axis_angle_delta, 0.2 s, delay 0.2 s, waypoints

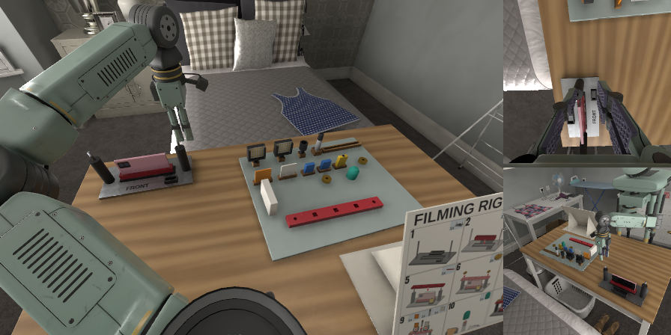R 745 71 186, 0 0 -100, -100 2 0, 34. Base. Head -12 46. Camera 235 -16 530, 68 -14 -72, -20 -98 0

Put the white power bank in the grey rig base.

position: -2.8 -3.5 0.0; rotation: 0.01 0.02 -1.00 17.1; gripper: 3.4
base: 0.0 0.0 0.0
head: -0.4 -0.1
